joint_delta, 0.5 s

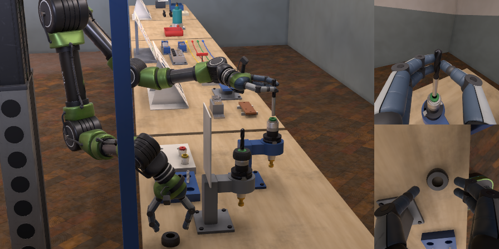R joints 62 4 100 31 -78 129, 342 -593 858, 0 0 -100, -98 17 0, 64, tips 0 -41 145, 12 40 146, -12 40 147. L joints -29 36 66 72 -49 24, 744 -252 1138, 82 -57 -10, -57 -82 -3, 6, tips 0 13 145, 12 -10 145, -12 -10 146. Torso joints 667. Base. Camera 152 -1965 1640, 16 93 -33, 98 -18 -1

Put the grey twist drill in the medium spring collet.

R500500500500500500501t500500500i500500500m500500500 L500495487519506474494t500489496i500508497m500510496 B500500500
